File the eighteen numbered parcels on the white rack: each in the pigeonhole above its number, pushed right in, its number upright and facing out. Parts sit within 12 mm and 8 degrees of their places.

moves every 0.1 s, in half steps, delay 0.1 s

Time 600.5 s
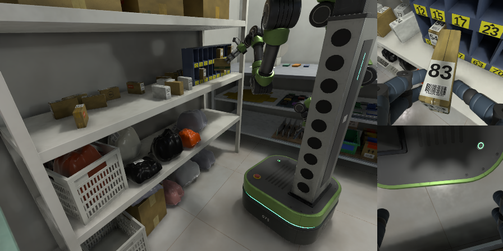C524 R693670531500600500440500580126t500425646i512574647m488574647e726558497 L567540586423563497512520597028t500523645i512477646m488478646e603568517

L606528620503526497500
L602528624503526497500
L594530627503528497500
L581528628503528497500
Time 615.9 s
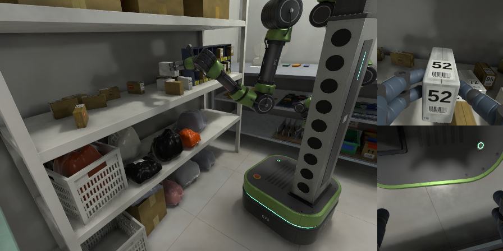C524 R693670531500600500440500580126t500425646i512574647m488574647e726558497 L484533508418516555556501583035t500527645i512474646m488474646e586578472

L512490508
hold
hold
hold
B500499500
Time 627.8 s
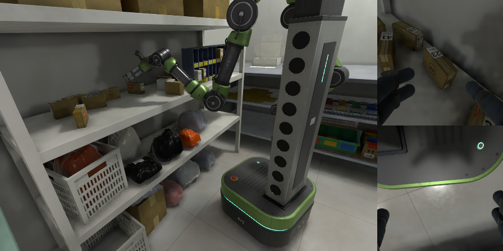C524 R652670529500600500439500580126t500425646i512574647m488574647e687558495 L414544519410544499493488599064t500541646i512460647m488461647e533574481

B511523501
B506513501
hold
hold
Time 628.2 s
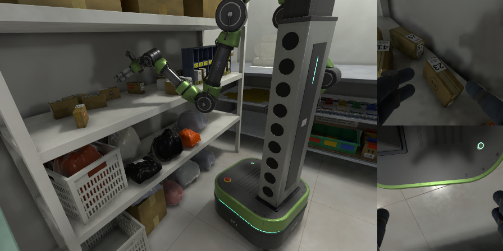C524 R642670527500600500439500579126t500425646i512574647m488574647e676558493 L405544516410544499493488599064t500541646i512460647m488461647e522574478

hold
hold
hold
hold
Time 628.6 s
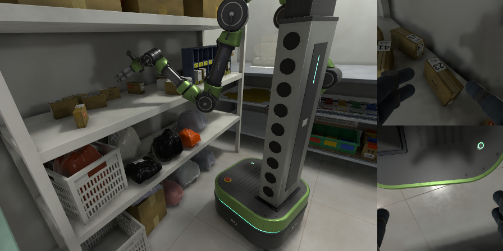C524 R643670527500600500439500579126t500425646i512574647m488574647e676558493 L407543516410544499493488599064t500541646i512460647m488461647e522574478

hold
hold
L492498497502496499500
L478500493503488497500
L456502485505478493500
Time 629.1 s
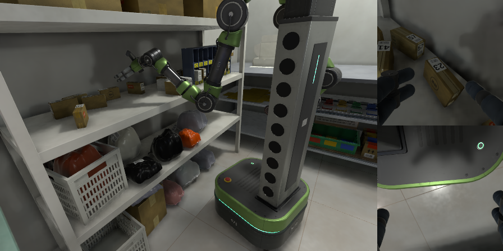C524 R643670527500600500439500579126t500425646i512574647m488574647e676558493 L406544516410544499493488599064t500541646i512460647m488461647e522574478

L436506481505470490500
L413508472508458488500
L392510466510450487500
L377512460513442484500
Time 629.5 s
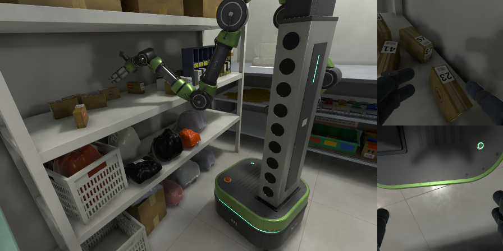C524 R643670527500600500439500579126t500425646i512574647m488574647e676558493 L396545513414549486477486596064t500541646i512460647m488461647e514571481

L370512458513438484500
L377514458511440485500
L391514462510444487500
L412514467508452491500
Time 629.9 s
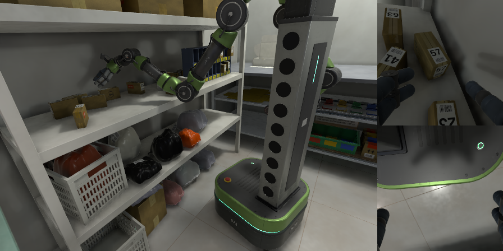C524 R643670527500600500439500579126t500425646i512574647m488574647e676558493 L375548506428558462444483581064t500541646i512460647m488461647e496560487

L431516472506462492500
L453516479506472495500
L470512483505482496500
L485506492503490497500
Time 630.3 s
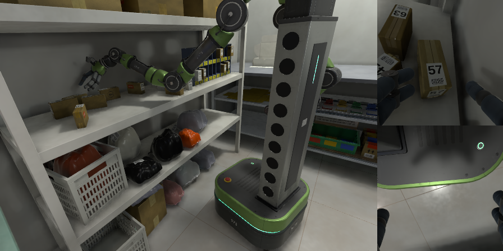C524 R643670527500600500439500579126t500425646i512574647m488574647e676558493 L362551500442564449425484564064t500541646i512460647m488461647e484549491

hold
L500498500500498500500
hold
hold
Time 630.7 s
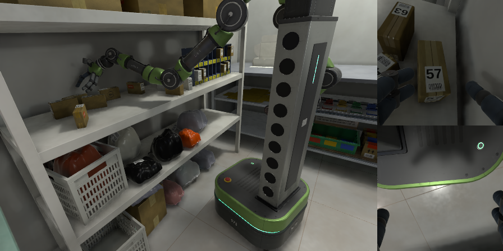C524 R643670527500600500439500579126t500425646i512574647m488574647e676558493 L360552499446565447422484561064t500541646i512460647m488461647e481546492

hold
L502512496
L499524493
L497540490
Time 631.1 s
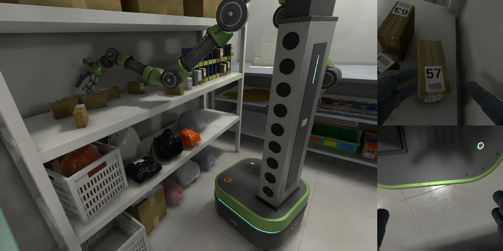C524 R643670527500600500439500579126t500425646i512574647m488574647e676558493 L360553499446565447422484560064t500541646i512460647m488461647e481546492

L497544490
L497544490
L499536493
L500522494
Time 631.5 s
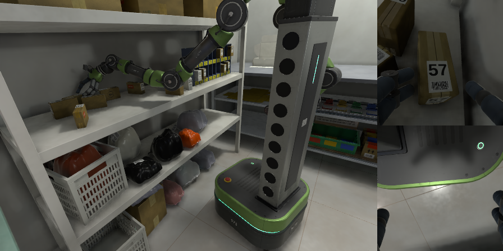C524 R643670527500600500439500579126t500425646i512574647m488574647e676558493 L359560498446565447422484560064t500541646i512460647m488461647e482548491

hold
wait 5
L504496499
hold
hold
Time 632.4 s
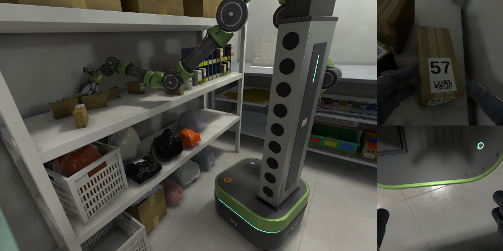C524 R643670527500600500439500579126t500425646i512574647m488574647e676558493 L359563497446565447422484560064t500541646i512460647m488461647e483548490

L503496500
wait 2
Lt500495500i500505500m500505500
hold
Lt500495500i500505500m500505500
Lt500495500i500505500m500505500
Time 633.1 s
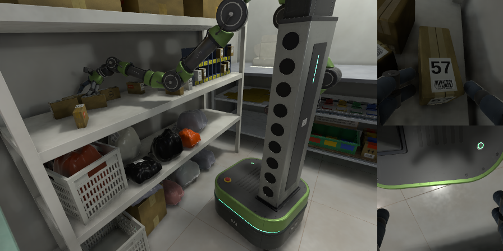C524 R643670527500600500439500579126t500425646i512574647m488574647e676558493 L359563497446565447422484560060t500539646i512462647m488462647e483549490

Lt500495500i500505500m500505500
Lt500494500i500505500m500505500
Lt500499500i500505500m500505500
Lt500498500i500501500m500501500
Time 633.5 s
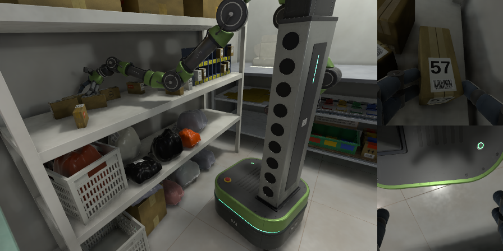C524 R643670527500600500439500579126t500425646i512574647m488574647e676558493 L359563497446565447422484560049t500533646i512467647m488468647e483549490

Lt500493498i500504499m500504499
Lt500487496i500507498m500507498
Lt500484496i500510498m500511498
Lt500487497
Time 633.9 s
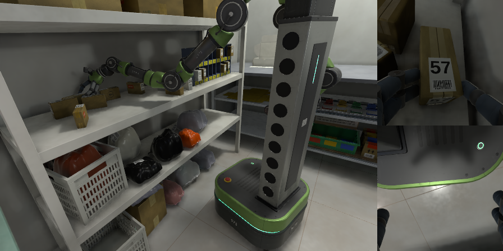C524 R643670527500600500439500579126t500425646i512574647m488574647e676558493 L359563497446565447422484560046t500531645i512468647m488468647e483549490

Li500512498m500512498
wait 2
L503482500
L504464502
L511440507500504503500
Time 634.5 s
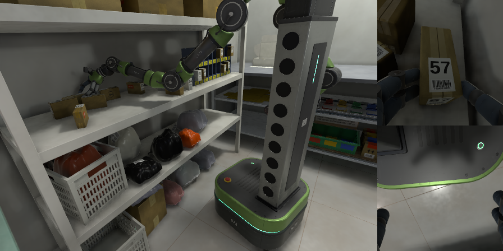C524 R643670527500600500439500579126t500425646i512574647m488574647e676558493 L359562497446565447422484560045t500531645i512468647m488468647e483549490

L522424513500510506500
L538408520499514508500
L554398523498516510500
L564400516495514510500
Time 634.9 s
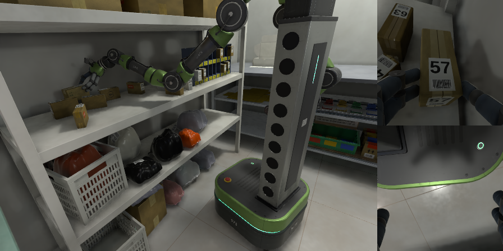C524 R643670527500600500439500579126t500425646i512574647m488574647e676558493 L362550499441563450426482565045t500531645i512469647m488468647e484549490

L571414503494510508500
L579434485
L587452470495500504500
L594470456497496503500
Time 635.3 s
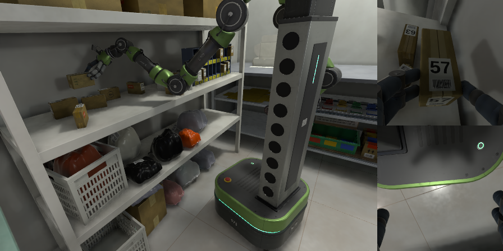C524 R643670527500600500439500579126t500425646i512574647m488574647e676558493 L374536500435559452431481569045t500531645i512469647m488468647e489554490

L596484447498494501500
L596494439499492498500
L596504437500492497500
L595516435500492494500
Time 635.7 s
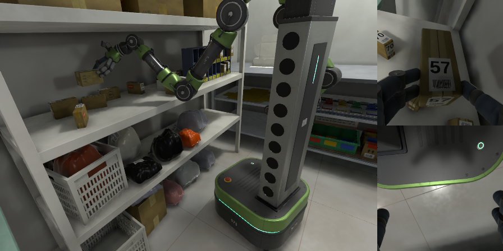C524 R643670527500600500439500579126t500425646i512574647m488574647e676558493 L390533491436558450429481568045t500531645i512469647m488468647e497561487

L593532436502492493500
L591558438503492492500
L590580442503492492500
L581594450503492492500
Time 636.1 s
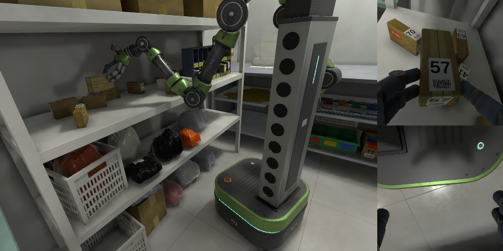C524 R643670527500600500439500579126t500425646i512574647m488574647e676558493 L405540481440562449426482565045t500531645i512469647m488468647e508568482

L567596459503494495500
L549586471502496496500
L531572481
L516554491502498499500
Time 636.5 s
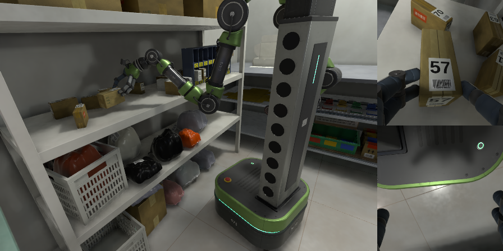C524 R643670527500600500439500579126t500425646i512574647m488574647e676558493 L415554474444564448424484562045t500531645i512469647m488468647e525575475

L506542498
L503526500
hold
hold
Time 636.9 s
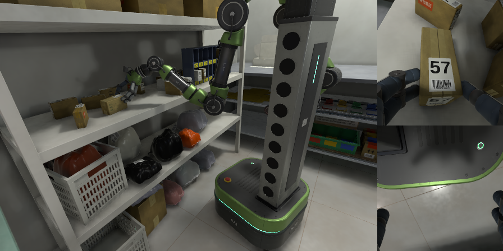C524 R643670527500600500439500579126t500425646i512574647m488574647e676558493 L417562473445565448423484562045t500531645i512469647m488468647e531577474

hold
hold
hold
L500500500
L499500498
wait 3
Lt500491499i500509498m500509498
Lt500497500i500503500m500503500
Lt500501500i500499500m500499500
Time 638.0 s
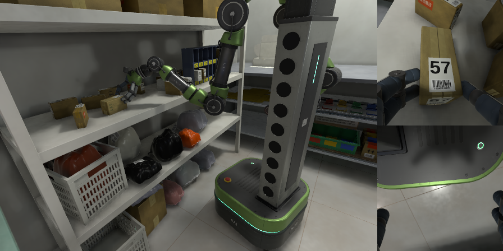C524 R643670527500600500439500579126t500425646i512574647m488574647e676558493 L417563473445565448423484562045t500531645i512469647m488468647e531577474

Lt500502500i500497500m500497500
Lt500503500i500496500m500496500
Lt500503500i500496500m500496500
Lt500506500i500495500m500495500
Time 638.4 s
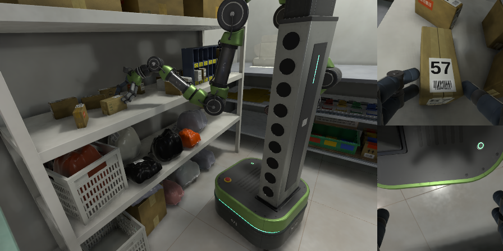C524 R643670527500600500439500579126t500425646i512574647m488574647e676558493 L417563473445565448423484562052t500534645i512466647m488465647e531577474

hold
hold
hold
L501498502
L503484503
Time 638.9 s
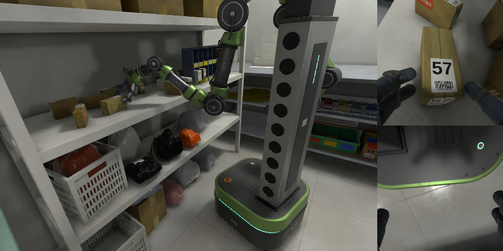C524 R643670527500600500439500579126t500425646i512574647m488574647e676558493 L417563473445565448423484562061t500540645i512462647m488461647e531577474

L505466506
L508446512
L509438513497500500500
L512440514490496501500
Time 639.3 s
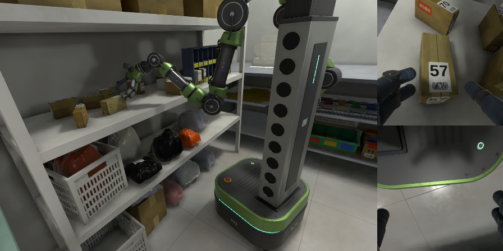C524 R643670527500600500439500579126t500425646i512574647m488574647e676558493 L418557474444565448423484562061t500540645i512462647m488461647e529576474

L515452511480490501500
L515470511467482504500
L513488512457476505500
L506506516454476508500
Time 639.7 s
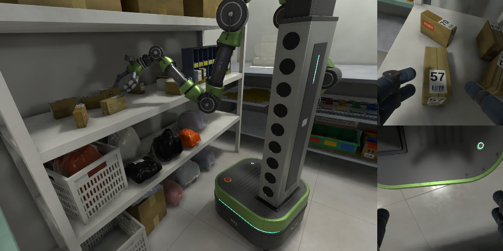C524 R643670527500600500439500579126t500425646i512574647m488574647e676558493 L420550476447557437419490558061t500540645i512462647m488461647e525575478

L499518517457478508500
L493526511467484507500
L492526506477488507500
L496518501
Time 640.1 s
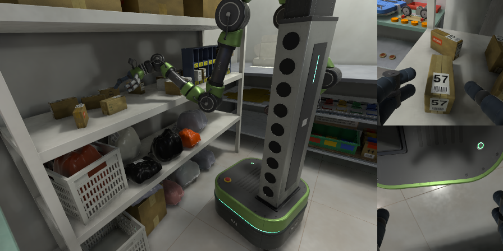C524 R643670527500600500439500579126t500425646i512574647m488574647e676558493 L420552478454538419413499549061t500540645i512462647m488461647e526575480

L497508500494498502500
hold
hold
L500514494500502500500
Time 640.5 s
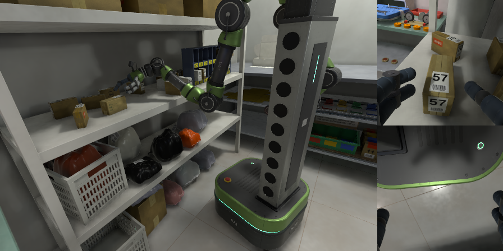C524 R643670527500600500439500579126t500425646i512574647m488574647e676558493 L419554478455534417412500548061t500540645i512462647m488461647e527575481

L498528491500506500500
L497542487
L494546487500506500500
L495546488
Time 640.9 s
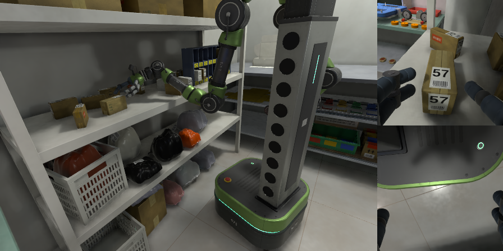C524 R643670527500600500439500579126t500425646i512574647m488574647e676558493 L418558477453534418413500550061t500540645i512462647m488461647e529576479

L495540488
L496526493
L499512496
hold
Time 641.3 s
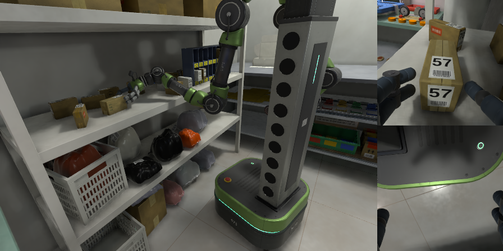C524 R643670527500600500439500579126t500425646i512574647m488574647e676558493 L417565475452534419414500551061t500540645i512462647m488461647e532577477

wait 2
Lt500495500i500505500m500505500
hold
Lt500495500i500505500
Lt500495500i500505500m500505500
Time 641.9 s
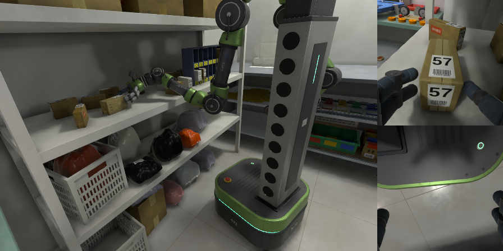C524 R643670527500600500439500579126t500425646i512574647m488574647e676558493 L417565475452534419414500551054t500536645i512465647m488465647e532577477

Lt500495500i500505500m500505500
Lt500495500i500505500m500506500
Lt500501500i500505500m500506500
Lt500498499i500502499m500502499
Lt500492499i500505499m500505499
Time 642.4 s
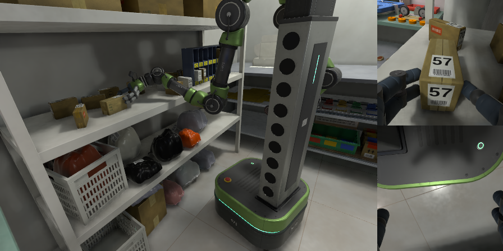C524 R643670527500600500439500579126t500425646i512574647m488574647e676558493 L417565475452534419414500551047t500534646i512470647m488470647e532577477

Lt500486497i500507498m500507498
Lt500486497i500508498m500508498
Li500510498m500510498
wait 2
L503482500
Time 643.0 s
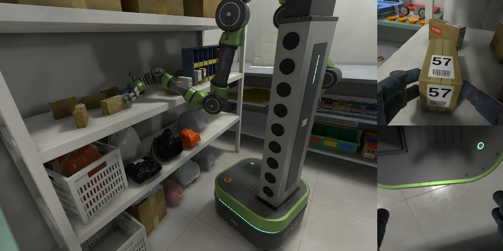C524 R643670527500600500439500579126t500425646i512574647m488574647e676558493 L417565475452534419414500551044t500531645i512470647m488470647e532577477

L504466502
L512450508501504502500
L526444518502506499500
L550436534503510500500
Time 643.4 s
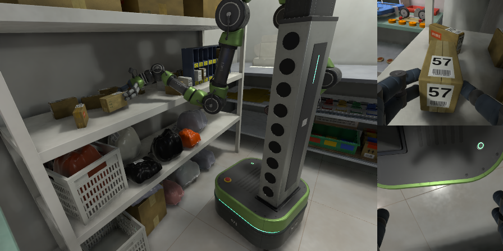C524 R643670527500600500439500579126t500425646i512574647m488574647e676558493 L418560476451534420414500552044t500531645i512470647m488470647e531576478

L574432550502514499500
L597432567502516499500
L612436578500518500500
L619444587497518503500
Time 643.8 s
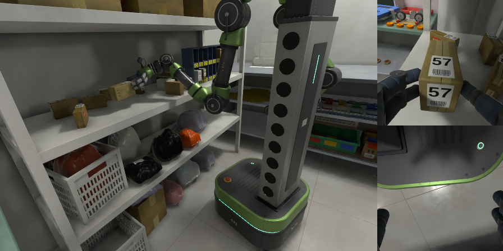C524 R643670527500600500439500579126t500425646i512574647m488574647e676558493 L430549485445536424419500559044t500531645i512470647m488470647e534577478

L625452591495516504500
L626458592495516504500
L626462592494516505500
L626466592494518505500
